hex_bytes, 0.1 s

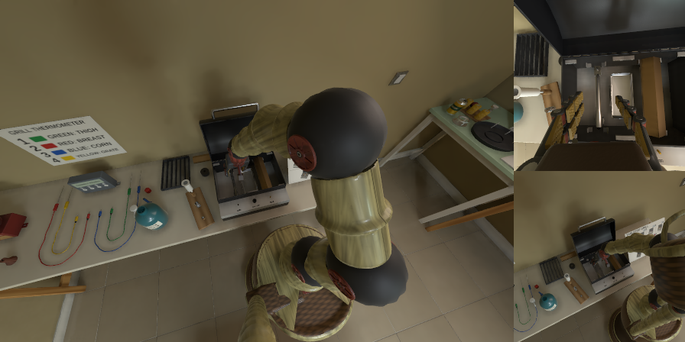R -108 725 460, -18 95 26, 96 11 27, 68. Base. Camera 953, 0 85 53, 100 0 0

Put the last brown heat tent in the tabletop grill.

8008008008008008007CF80A94A800
